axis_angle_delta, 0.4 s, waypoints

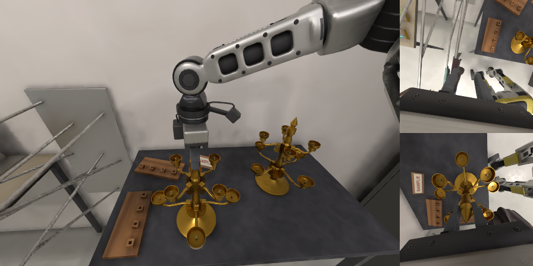R 403 -125 285, 0 0 -100, -97 23 0, 27. L 335 298 370, 19 -7 -98, -34 -94 0, 38. Base. Head -21 33. Camera 123 -32 558, 78 -30 -54, -36 -93 0

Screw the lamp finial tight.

right position: -0.1 0.0 0.0; rotation: 0.20 0.03 -0.98 0.8; gripper: 3.9
left position: 0.0 0.0 0.0
head: 0.1 0.0
